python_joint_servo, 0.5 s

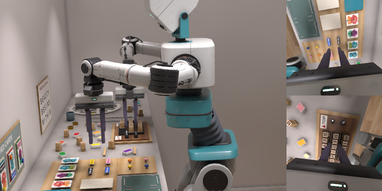R joints 98 27 -103 128 90 -78 1, 304 -73 868, 1 0 -100, -99 -15 -1, 31. L joints 128 81 -121 119 -82 93 -44, 359 380 942, 0 0 -100, 99 15 0, 31. Torso joints 327. Base. Camera 24 1796 1422, 11 -97 -22, -99 -11 -4
right.servo_j([1.713, 0.477, -1.796, 2.230, 1.568, -1.369, 0.020])
right.gripper.move(0.031)
left.servo_j([2.233, 1.412, -2.118, 2.083, -1.431, 1.618, -0.774])
left.gripper.move(0.031)
torso.move(0.327)
base.move(0.000, 0.000, 0.000)

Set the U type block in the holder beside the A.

right.servo_j([1.769, 0.509, -1.734, 2.241, 1.661, -1.415, 0.052])
